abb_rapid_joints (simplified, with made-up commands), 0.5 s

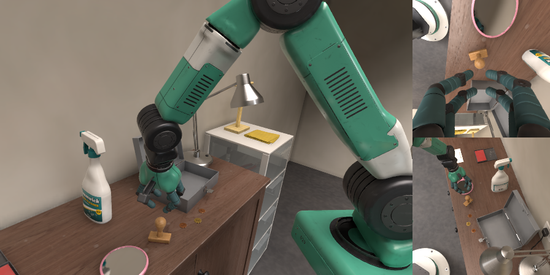R joints 18 34 115 -42 34 41, 462 -227 145, -5 -38 -93, 92 -37 10, 21, tips 18 -21 145, 18 16 144, -18 16 144, -18 -16 144. Torso joints 826. Camera 472 326 534, -18 -92 -34, -98 16 10
MoveAbsJ [17.8,34.0,115.2,-42.0,34.0,41.3], v10, fine, tool0;
g_MoveTo 20.8;
Set_thumb [18.4,-21.0,145.2];
Set_index [18.4,15.7,144.1];
Set_middle [-18.4,15.7,144.1];
Set_ring [-18.4,-15.8,144.1];
Set_torso [825.8];

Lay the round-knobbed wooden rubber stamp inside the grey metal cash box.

MoveAbsJ [17.6,39.4,113.2,-42.9,33.0,32.1], v80, fine, tool0;
g_MoveTo 36.0;
Set_thumb [18.4,-25.7,146.7];
Set_index [18.4,26.0,146.3];
Set_middle [-18.4,26.0,146.3];
Set_ring [-18.4,-26.5,146.3];
